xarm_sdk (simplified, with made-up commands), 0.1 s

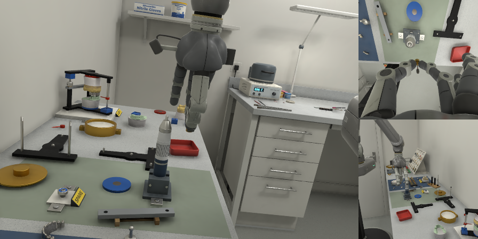R 441 -73 1028, 3 -7 -100, 40 -92 7, 3, tips 0 -17 175, 30 111 168, 0 10 177, -30 111 167. Camera 293 502 1181, 28 -92 -26, -94 -32 13
arm.set_servo_cartesian([440.5, -73.0, 1027.9, 175.7, 0.0, 23.4])
arm.set_gripper_position(19)
arm.move_thumb(0.0, -16.8, 175.4)
arm.move_index(30.3, 110.6, 167.6)
arm.move_middle(0.0, 9.9, 177.5)
arm.move_ring(-30.3, 111.1, 167.0)

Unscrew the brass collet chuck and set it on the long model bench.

arm.set_servo_cartesian([435.6, -78.3, 1016.8, 175.7, 0.0, 3.9])
arm.set_gripper_position(0)
arm.move_thumb(0.0, -13.8, 174.1)
arm.move_middle(0.0, 4.9, 174.9)
